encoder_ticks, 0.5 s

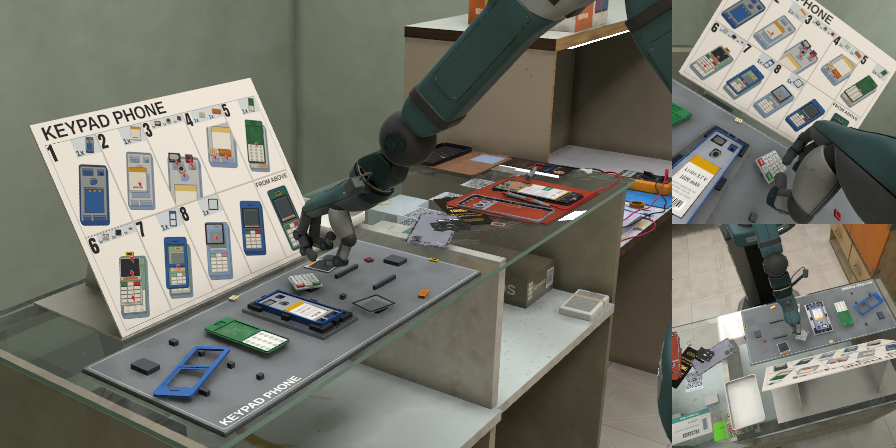R joints 6 29 111 2 15, 639 -36 43, 7 15 -99, 95 -31 2, 6, tips 18 32 106, 18 63 108, 6 44 74. Torso joints 675. Camera 74 1033 534, 43 -84 -33, -89 -45 -1
2115,2374,3307,2068,2219,6,18,32,106,18,63,108,6,44,74,675

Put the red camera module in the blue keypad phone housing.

2245,2389,3312,2034,2212,6,18,32,106,17,63,108,6,44,74,675
